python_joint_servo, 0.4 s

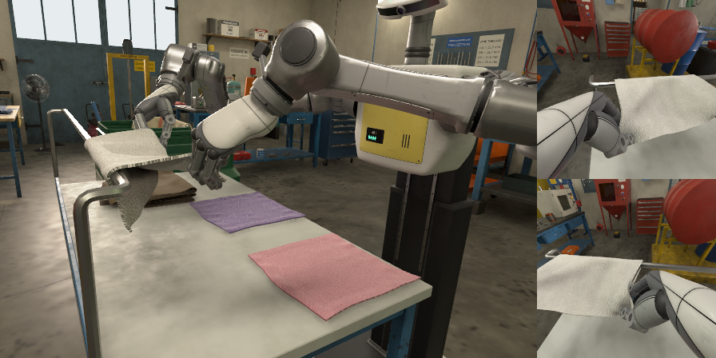R joints 62 49 -39 104 68 -76 79, 724 -122 1094, -12 57 -81, 97 -9 -21, 0, tips 20 56 129, 29 66 137, 7 60 135, -11 54 131. L joints 70 57 -55 107 73 -63 84, 718 117 1093, -11 -57 -81, -98 -9 20, 0, tips 18 -47 132, 18 -60 134, 6 -61 135, -11 -57 132. Torso joints 719. Base. Camera 950 637 1236, -53 -81 -26, -84 54 4
right.servo_j([1.076, 0.850, -0.674, 1.811, 1.179, -1.333, 1.374])
right.gripper.move(0.000)
right.move_thumb(0.020, 0.056, 0.129)
right.move_index(0.029, 0.066, 0.137)
right.move_middle(0.007, 0.060, 0.135)
right.move_ring(-0.011, 0.054, 0.131)
left.servo_j([1.224, 1.003, -0.960, 1.860, 1.268, -1.100, 1.473])
left.gripper.move(0.000)
left.move_thumb(0.018, -0.047, 0.132)
left.move_index(0.018, -0.060, 0.134)
left.move_middle(0.006, -0.061, 0.135)
left.move_ring(-0.011, -0.057, 0.132)
torso.move(0.719)
base.move(0.000, 0.000, 0.000)

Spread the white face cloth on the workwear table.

right.servo_j([1.120, 0.885, -0.634, 1.869, 1.266, -1.411, 1.416])
right.move_thumb(0.022, 0.077, 0.117)
right.move_index(0.021, 0.038, 0.126)
right.move_middle(0.006, 0.048, 0.129)
right.move_ring(-0.011, 0.053, 0.131)
left.servo_j([1.297, 1.044, -0.942, 1.892, 1.382, -1.171, 1.491])
left.move_thumb(0.021, -0.075, 0.117)
left.move_index(0.021, -0.042, 0.126)
left.move_middle(0.006, -0.051, 0.130)
base.move(-0.001, 0.000, 0.000)
